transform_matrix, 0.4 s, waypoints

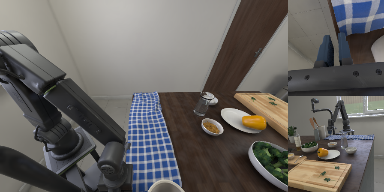R 83 -327 33, -11 -11 -99, 71 -71 0, 13. Camera 83 -440 492, 59 55 -59, 69 -73 0
matrix: 0.698 0.708 -0.110 0.083 0.698 -0.707 -0.114 -0.327 -0.158 0.002 -0.987 0.033; gripper: 0.013

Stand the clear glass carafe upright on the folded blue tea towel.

matrix: 0.707 0.707 0.000 0.150 0.707 -0.707 -0.006 -0.293 -0.004 0.004 -1.000 0.070; gripper: 0.060
